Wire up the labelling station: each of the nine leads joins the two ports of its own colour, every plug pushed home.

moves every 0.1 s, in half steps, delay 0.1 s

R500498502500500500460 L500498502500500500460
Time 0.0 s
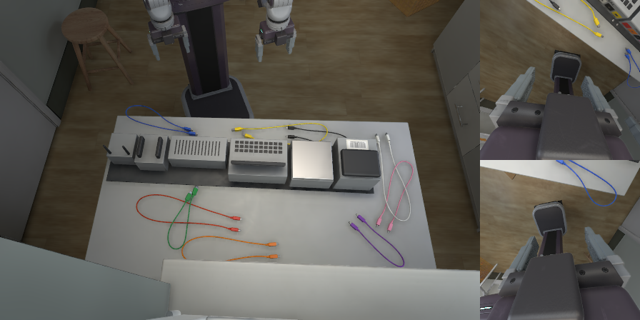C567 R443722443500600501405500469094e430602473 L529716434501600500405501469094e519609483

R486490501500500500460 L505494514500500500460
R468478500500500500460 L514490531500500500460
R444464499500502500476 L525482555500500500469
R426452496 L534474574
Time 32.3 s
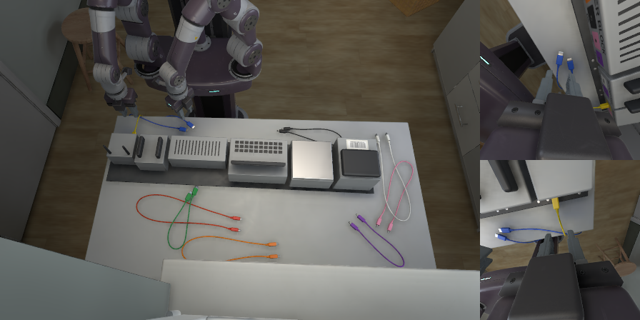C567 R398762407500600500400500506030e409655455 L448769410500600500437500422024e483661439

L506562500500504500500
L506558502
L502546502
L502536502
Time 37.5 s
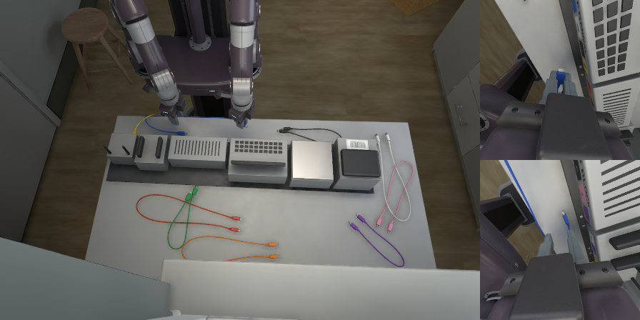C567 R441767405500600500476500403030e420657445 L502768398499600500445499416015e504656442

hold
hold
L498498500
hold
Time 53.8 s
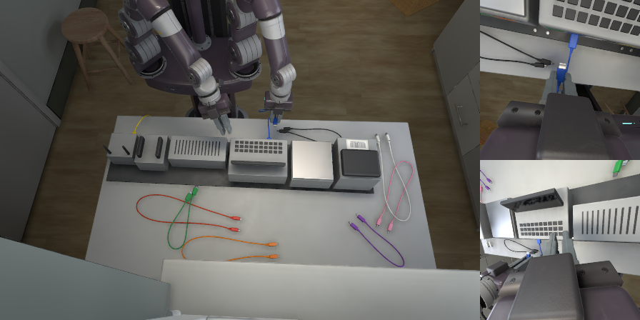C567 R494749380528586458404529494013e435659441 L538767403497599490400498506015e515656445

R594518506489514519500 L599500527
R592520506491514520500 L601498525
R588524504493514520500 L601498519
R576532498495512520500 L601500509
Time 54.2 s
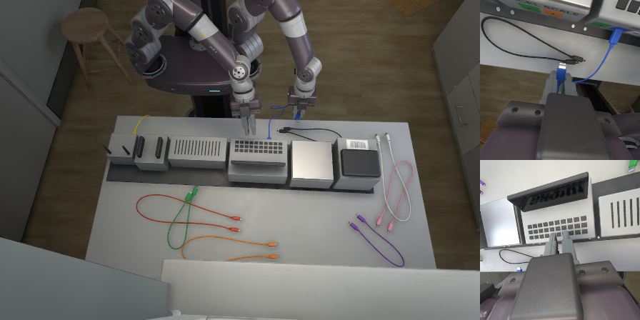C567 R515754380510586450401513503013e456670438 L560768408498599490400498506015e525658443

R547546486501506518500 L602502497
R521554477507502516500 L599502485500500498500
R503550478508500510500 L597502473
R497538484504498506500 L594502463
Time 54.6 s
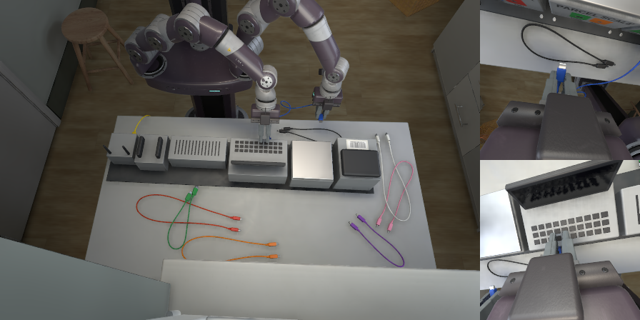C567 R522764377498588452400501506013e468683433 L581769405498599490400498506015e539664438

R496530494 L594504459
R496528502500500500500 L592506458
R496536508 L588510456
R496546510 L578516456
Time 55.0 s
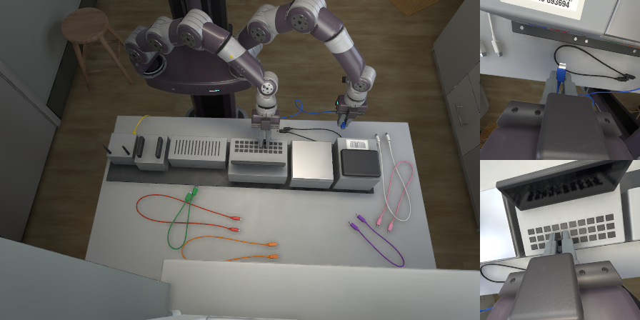C567 R522766376498587451400501506013e469685432 L600770396498599490400498506015e552674431

R497546512 L554526461
L531536469
R496548510 L513538475
L503532482
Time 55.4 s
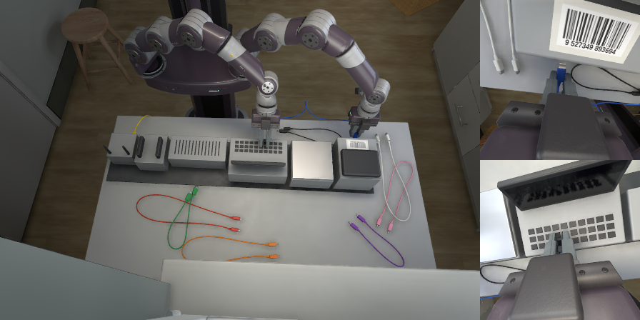C567 R522766376497586450400500506013e469685433 L608777389498599490400499506015e559683426

L502516490
L502504498
hold
hold
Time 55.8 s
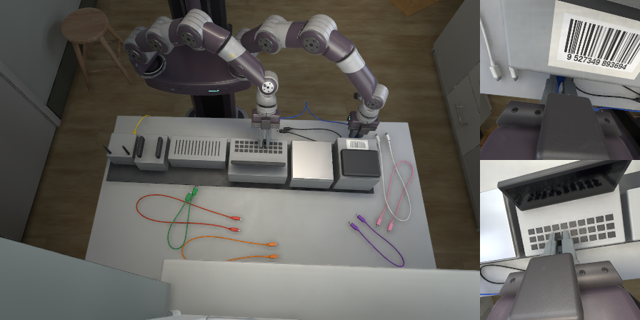C567 R522766376497586449400500506013e469685433 L608779388499599490400499506015e560685425

hold
hold
L502500498
L504500498
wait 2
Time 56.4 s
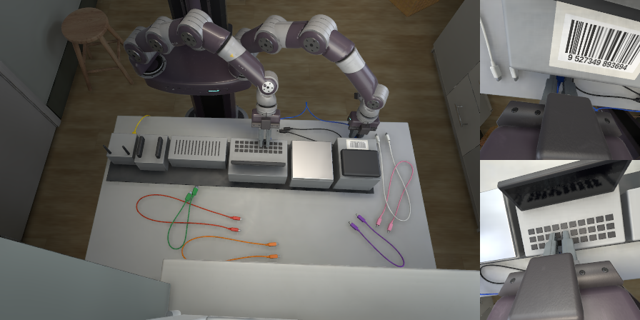C567 R522766376497586449400500506013e469685433 L608779388499599490400499506015e560685425

L502502492
L501504486
L501504484
L501502486
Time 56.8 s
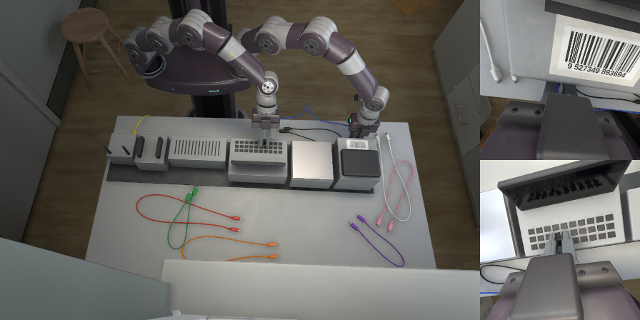C567 R522766376497586449400500506013e469685433 L608780386499599490400499506015e560686424

L501500488
L501500486
L501500480
L501500478
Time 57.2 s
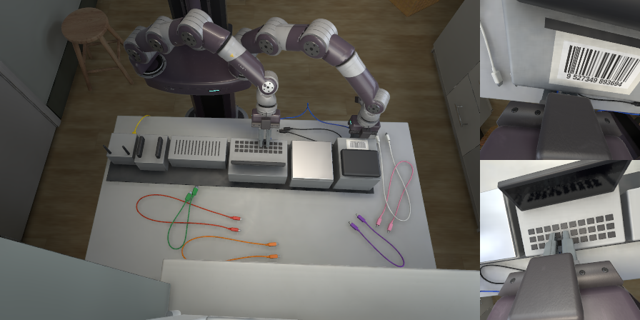C567 R522766376497586449400500506013e469685433 L608780384498600491400499506015e560687423

L501500480
hold
L501500488496500500500
hold
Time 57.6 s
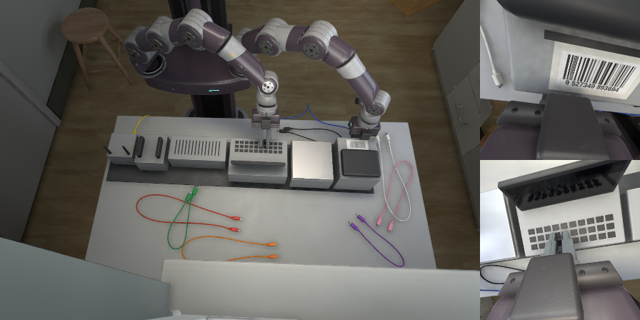C567 R522766376497586449400500506013e469685433 L608780383498600491400499506015e560688422

hold
L501500482
L501500478
hold
hold
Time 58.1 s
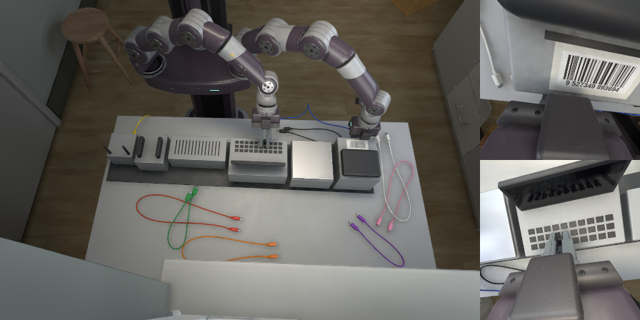C567 R522766376497586448400500506013e469686433 L608780383498600491400499506015e560688422

L503500478
L503500482
L502500490
L502500494
L498500494
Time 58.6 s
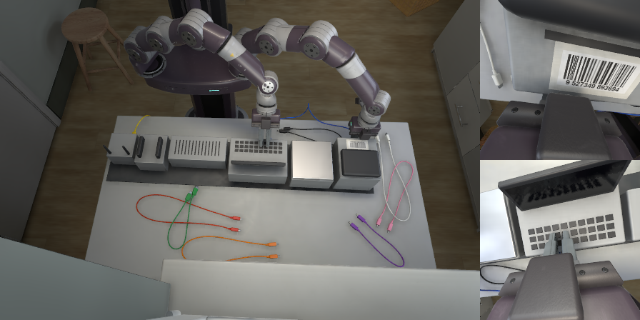C567 R522766376497586449400500505013e469685433 L608780383498600491400499506015e560688422

L494500494
L492498494
L490498494
hold
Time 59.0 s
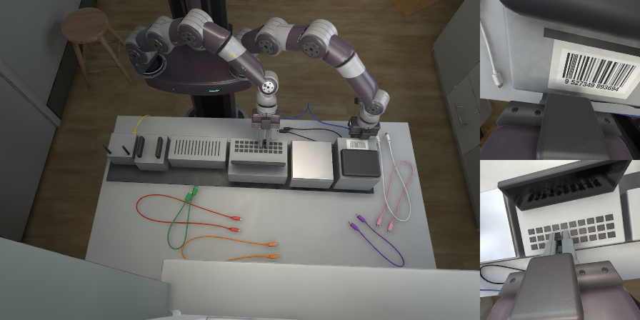C567 R522766376497586449400500505013e469685433 L608780383499599490400500505015e560687423

hold
hold
L498498494
L502498494
hold
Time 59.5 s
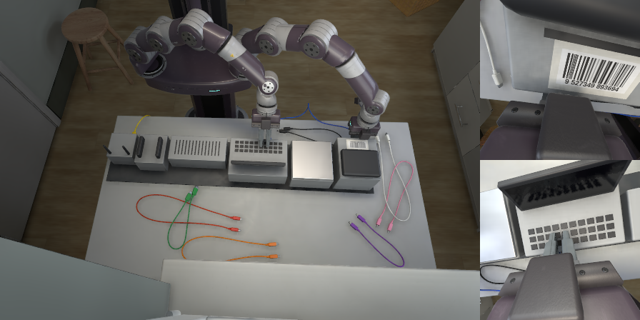C567 R522766376497586449400500505013e469685433 L608780383499600490400499506015e560687423

hold
L502500496
L502500498
hold
L502500498498500500510
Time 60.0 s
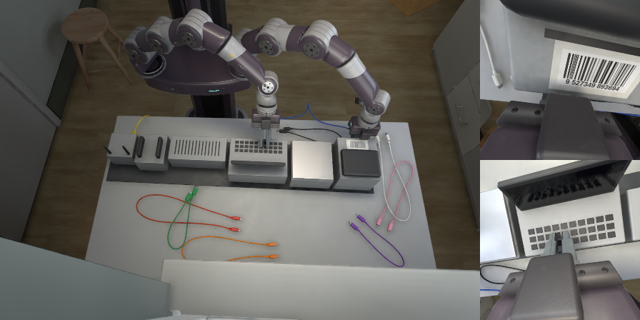C567 R522766376497586449400500505013e469685433 L608780383498599490400499506015e560687423

L502500498500500500508
L502500500500500500500
hold
hold
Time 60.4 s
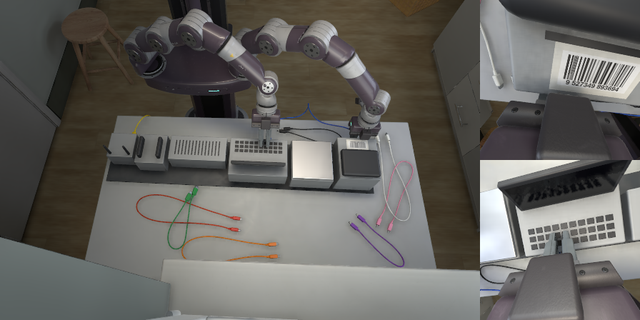C567 R522766376497586449400500505013e469685433 L609780383498599490400499506023e560687423

hold
L500500500500500500477
hold
L502500500
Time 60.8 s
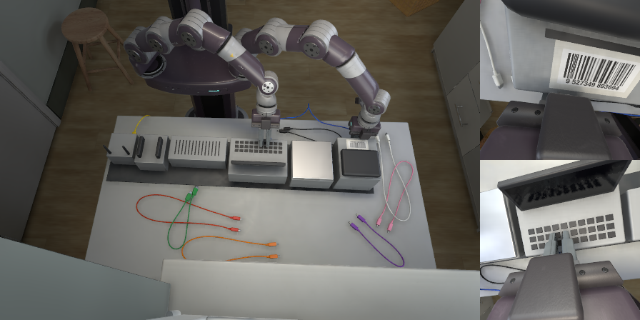C567 R522766376497586449400500505013e469685433 L608780383499599489400499506015e560687423

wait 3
L502500494
L501500488
L501500480
L501500476
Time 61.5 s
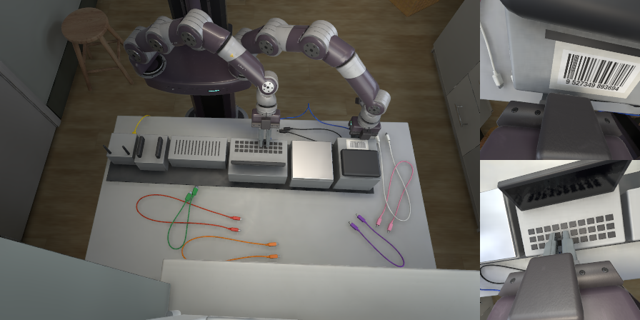C567 R522766376497586449400500505013e469685433 L608780383498600491400499506015e560688422

L501502476
L503502476
hold
hold
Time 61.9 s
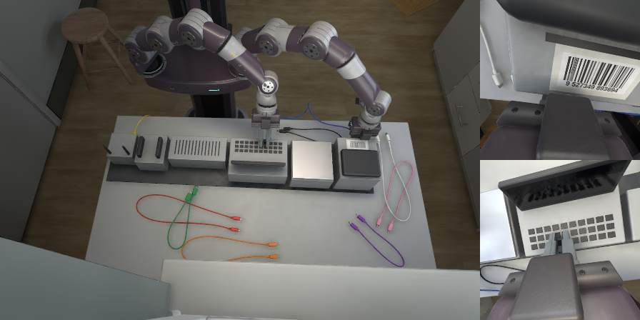C567 R522766376497586448400500505013e469686433 L608780383498600492400498506015e560688422

L503500488
L502500498
L502500500
R496544510 L502500498498500500513
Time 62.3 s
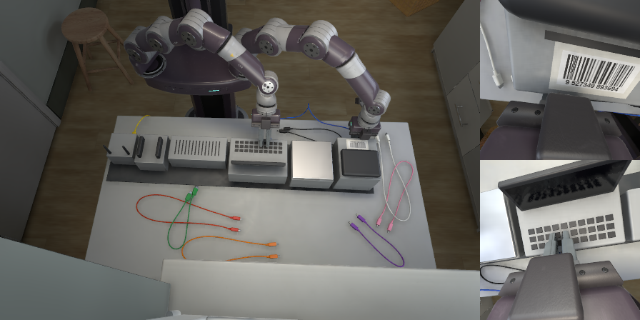C567 R522766376497586449400500505013e469685433 L608780383499599490400499506015e560687423

R496528508
R498508510508500498500 L500500498
R499490520
R500472536502502496500
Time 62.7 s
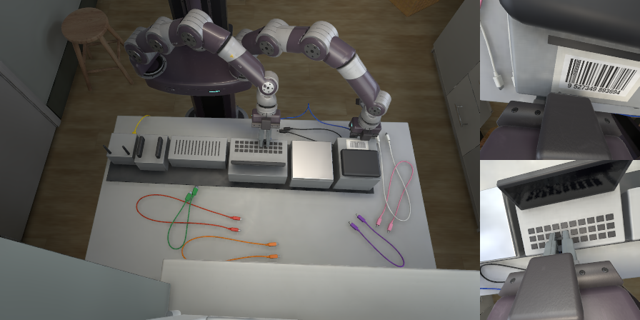C567 R522766377497588452400500505013e468684434 L609780383498599490400499506028e560687423

R501458560500502494500
R500462578500500494500
R499474568500500496500
R498488536500500498500
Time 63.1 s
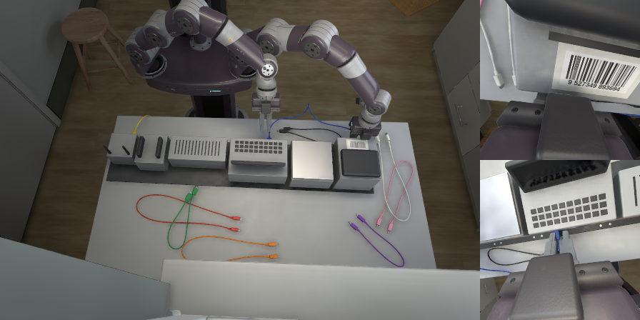C567 R523759391501587451400504505013e465676442 L609780383498599490400499506028e560687423

R498498510
hold
hold
hold
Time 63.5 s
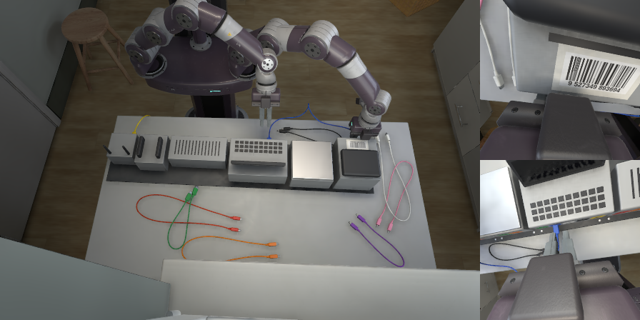C567 R523758392501587451400504505013e464676442 L609780383498599490400499506028e560687423

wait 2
L496498502
R496500500 L494498504
hold
L498498502
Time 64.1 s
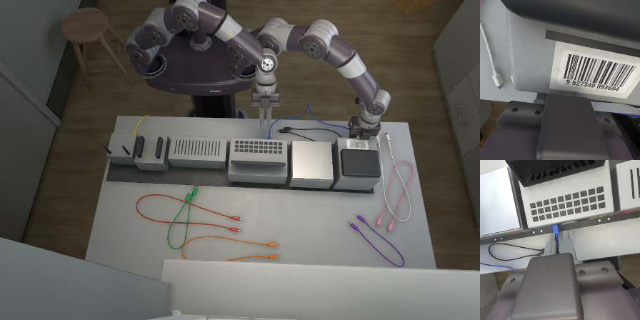C567 R523758392501587451400504505013e464676442 L608780383498599490400499506028e559686423

R498500502
hold
R498494504
R498484504
R498482504
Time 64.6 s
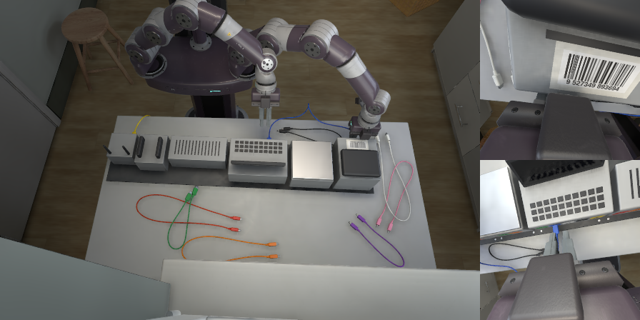C567 R523757392501587451400504505013e464675443 L609780383498599490400499506028e559686423

hold
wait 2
R498498502
hold
R498496502
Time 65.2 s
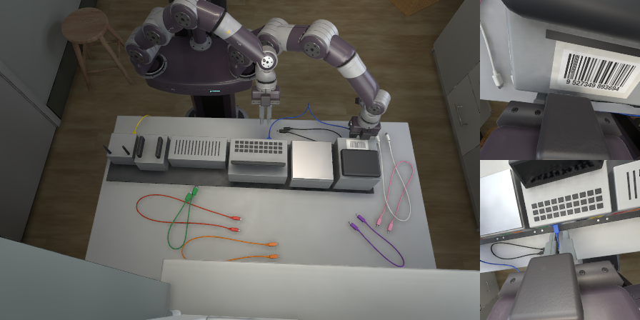C567 R523756392501587451400504505013e464675443 L609780383498599490400499506028e559686423

hold
hold
hold
R474500501502504498500
R448500500506506496500
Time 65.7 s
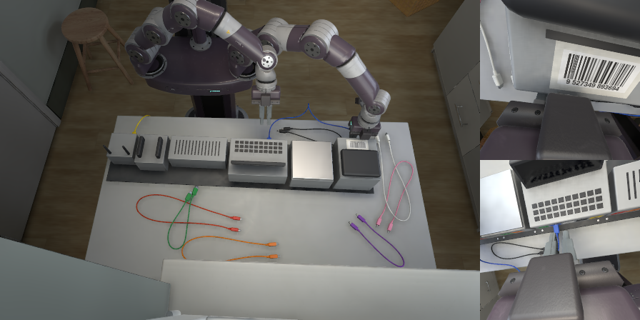C567 R522756392501587451400504506013e462674443 L609780383498599490400499506028e559687423

R424500498510508496500
R406500494512512495500 L498494502
R396502495514514493500 L498478506498500496500
R392502499516514493523 L497456514496498494500
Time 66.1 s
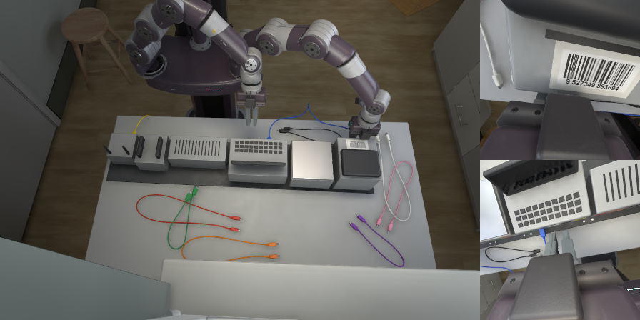C567 R505756391501591457401507513013e450665442 L609779383498599490400499506028e559685424

R390504505516514495500 L485442525498494496500
R392506511514514497500 L470438533500488498500
R395508517514514497500 L450454538504476500500
R395510519514514497500 L436472541508468504500
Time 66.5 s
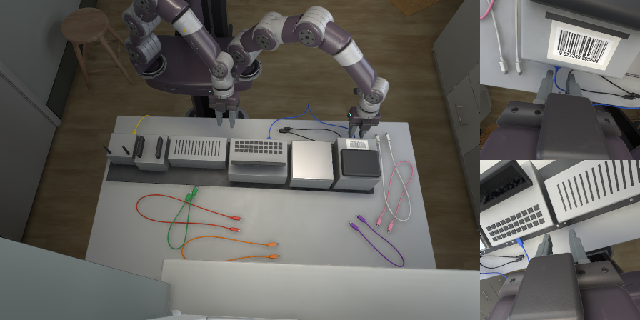C567 R482758393501595467403510524036e436659444 L604768389502599488400502499028e551674430

R393512521514516497500 L428484541508464506500
R393512521514516497500 L426486542508462506500
R393512523516514497500 L428486543510464506500
R393512523516514499500 L432484541510466506500
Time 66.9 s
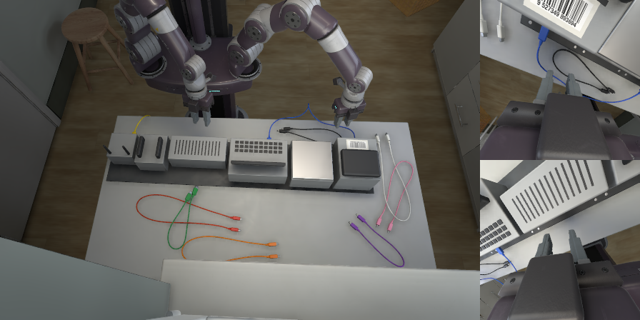C567 R460760397501597477407510535036e424655447 L590764397502600494404500472028e540666435

R395510521514516499500 L443488533508472504500
R395510521514516499500 L459492524506480504500
R393512521514514499500 L479496513504488502500
R391512521514514501500 L492498504502496502500
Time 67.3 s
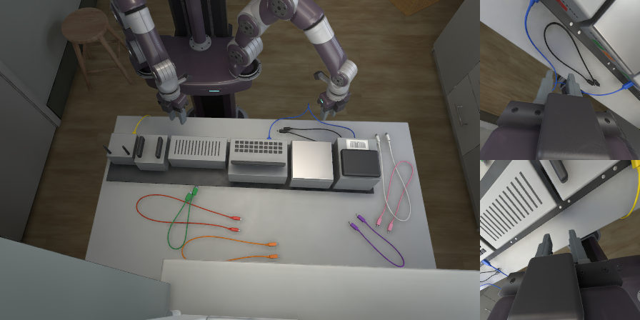C567 R438763402502599488412507546036e416654451 L580762404501600499411500455028e534662437

R393512521514516501500
R395510521514516501500
R395510521514514503500
R401510521514512503500
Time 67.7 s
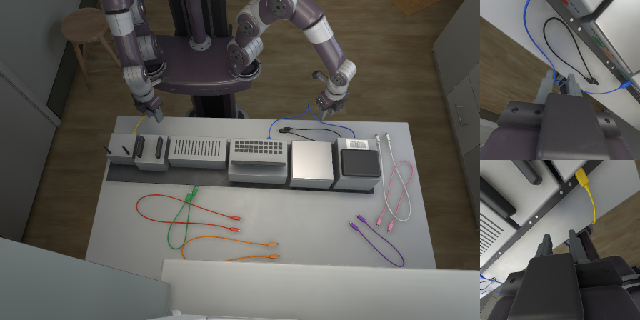C567 R418765405502600496417504555036e412654451 L579762404500600500411500455028e534662437

R421508516510510504500
R444506511508508504500
R470502505
hold
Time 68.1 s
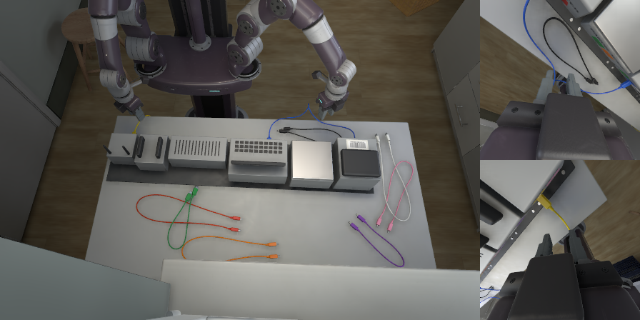C567 R401767409502600505421498562036e408654448 L579762404500600500411500455028e534662437

hold
hold
hold
hold
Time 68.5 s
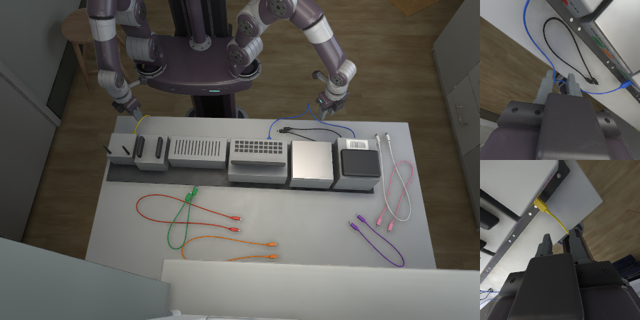C567 R401767409501600505421497562036e408654448 L579762404500600500411500455028e534662437

R498500500
hold
R498498500
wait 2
R498520502502500500500
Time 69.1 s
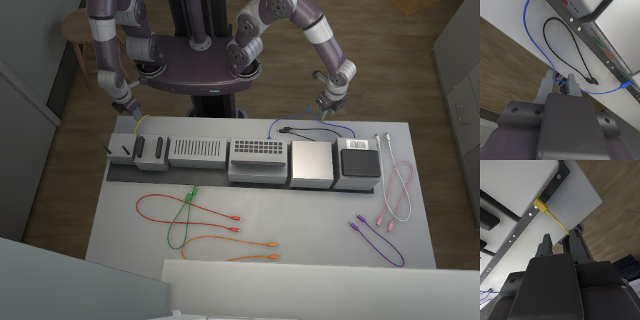C567 R401767409501600505421497562036e408654448 L579762404500600500411500455028e534662437

R496540502504500498500e492516458
R494554502506500498500e488528449 Le502496498
R494560502508500498500e485530441 L498498500
R496558502e487528441
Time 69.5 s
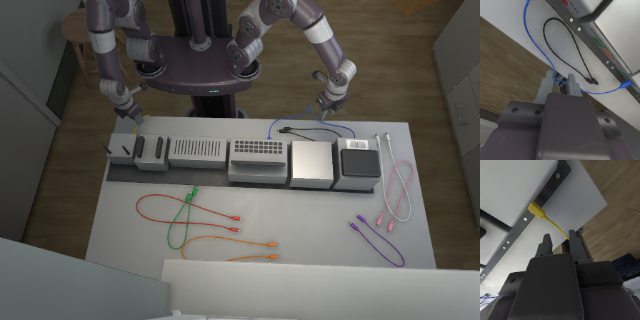C567 R400778409502599510421496562036e405659437 L579762404500600500411500455028e535662437

R496548502500500500477e490524452
R498536500e494518466
R498526502e497516478
R498520502500500500497
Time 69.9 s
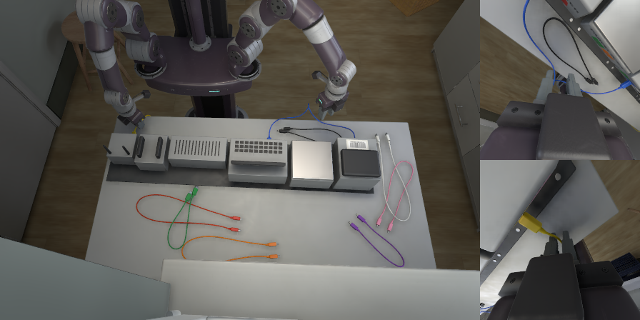C567 R400786409502599510421495561013e404664428 L579762404500600500411500455028e534662437

R500518502
R500512502
R498508504500500500503
hold
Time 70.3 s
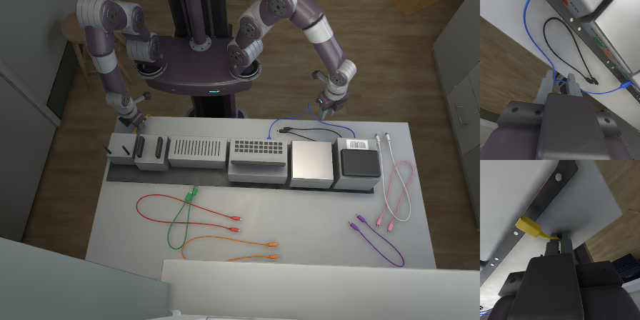C567 R399788409502600510421496561011e403665427 L579762404500600500411500455028e534662437

R500508502
hold
hold
hold
